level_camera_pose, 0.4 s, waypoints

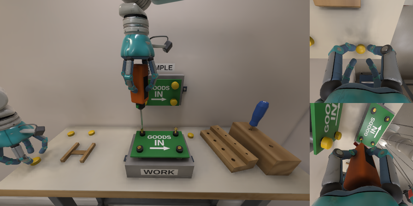R -44 84 294, 0 100 -1, -37 -1 -93, 34, tips 0 -22 122, 24 0 122, 0 26 122, -24 0 122. L -425 310 243, 0 100 1, 70 0 -71, 40, tips 0 27 123, 27 0 123, 0 -27 123, -27 0 123. Base. Head 0 25. Camera 348, 0 42 91, 100 0 0
R489521323500600499463499407034t500500500i500500500m500500500r500500500 L394577311500600501570500429040t500500500i500500500m500500500r500500500 B500500500 E500500

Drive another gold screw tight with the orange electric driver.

R489523323500600499463499407020t500538470i453500454m500451453r547500455 L394578311500600501570500429040t500500501m500501500
